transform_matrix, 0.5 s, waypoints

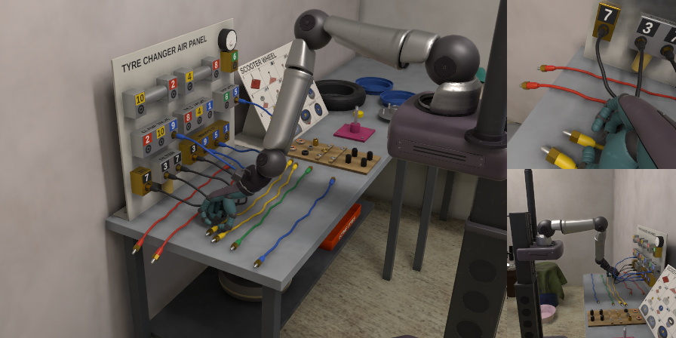R 543 252 805, 2 39 -92, 100 -6 0, 11, tips 18 28 106, 17 66 108, 6 44 74, -11 40 66, -22 39 60. Base. Camera -173 1310 1616, 44 -78 -45, -87 -50 1
matrix: 0.056 0.998 0.019 0.543 0.920 -0.059 0.387 0.252 0.387 -0.004 -0.922 0.805; gripper: 0.011; thumb: 0.018 0.028 0.106; index: 0.017 0.066 0.108; middle: 0.006 0.044 0.074; ring: -0.011 0.040 0.066; little: -0.022 0.039 0.060
base: 0.000 0.000 0.000

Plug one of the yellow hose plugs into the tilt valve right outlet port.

matrix: 0.057 0.998 0.017 0.567 0.918 -0.059 0.392 0.251 0.392 -0.006 -0.920 0.809; ring: -0.010 0.040 0.066; little: -0.021 0.039 0.060
